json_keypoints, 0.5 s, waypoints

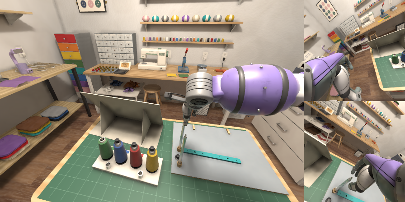R 524 -234 219, 0 0 -100, 86 -50 0, 26, tips 15 26 125, 24 67 125, 6 67 125, -10 40 66. L 401 418 441, 0 0 -100, -100 0 0, 40, tips 15 -9 116, 15 -84 116, 7 -43 74, -10 -40 66. Base. Camera 172 -17 559, 83 -16 -54, -19 -98 0
{"right": {"points": [523.9, -234.0, 338.9, 504.1, -222.5, 218.9, 543.5, -245.5, 218.9], "thumb": [14.8, 26.5, 124.7], "index": [23.9, 67.1, 125.3], "middle": [6.1, 67.1, 125.1], "ring": [-9.8, 40.2, 65.5]}, "left": {"points": [401.4, 418.2, 561.0, 371.6, 417.8, 441.0, 431.2, 417.9, 440.9], "thumb": [14.9, -9.4, 115.6], "index": [15.0, -84.5, 116.2], "middle": [6.6, -43.4, 74.2], "ring": [-10.3, -40.0, 65.9]}, "base": [0.0, 0.0, 0.000]}

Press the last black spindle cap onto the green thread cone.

{"right": {"points": [527.1, -230.4, 306.9, 514.1, -223.3, 186.9, 539.0, -237.7, 186.9], "thumb": [14.9, 36.1, 124.8], "index": [24.0, 58.6, 125.4], "middle": [6.1, 59.0, 125.2], "ring": [-9.8, 40.4, 65.4]}, "left": {"points": [400.6, 418.3, 562.3, 370.8, 417.9, 442.3, 430.1, 418.0, 442.3], "thumb": [15.2, -9.2, 115.0], "index": [15.0, -84.6, 116.3], "middle": [6.6, -43.4, 74.3], "ring": [-10.3, -39.9, 65.4]}, "base": [-0.2, 0.1, 0.000]}
